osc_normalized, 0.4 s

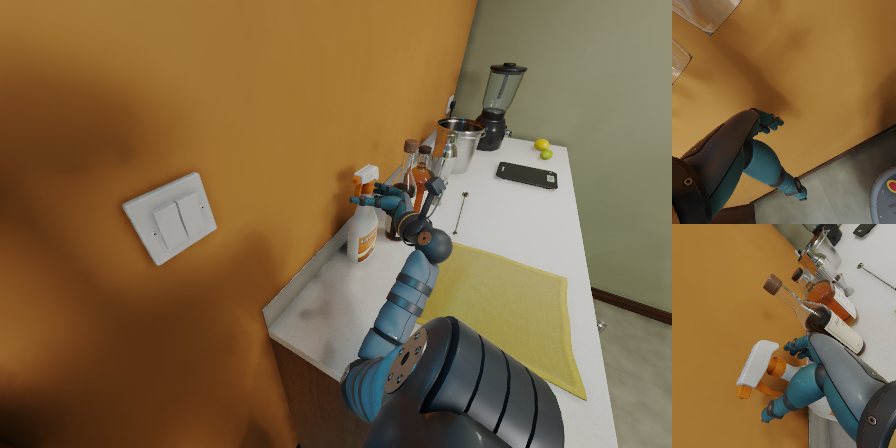R 321 -590 1120, 100 -8 -5, -8 -98 -17, 96, tips 15 -10 124, 21 103 125, 4 103 126, -13 104 122, -28 102 104. L 281 185 797, 0 0 -100, -100 0 0, 96, tips 15 12 123, 21 -106 124, 4 -106 125, -13 -107 122, -28 -104 102. Camera 97 -75 1455, 41 -68 -61, -85 -52 0

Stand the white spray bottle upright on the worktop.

[-0.332, 0.027, 0.016, 0.000, 0.000, 0.000, -0.99, 0.000, 0.000, 0.000, 0.000, 0.000, 0.000, 0.000, 0.000, 0.000, 0.000, 0.000, 0.000, 0.000, 0.000, 0.000, 0.000, 0.000, 0.000, 0.000, 0.000, 0.000, -1.00, 0.000, 0.000, 0.000, 0.000, 0.000, 0.000, 0.000, 0.000, 0.000, 0.000, 0.000, 0.000, 0.000, 0.000, 0.000]
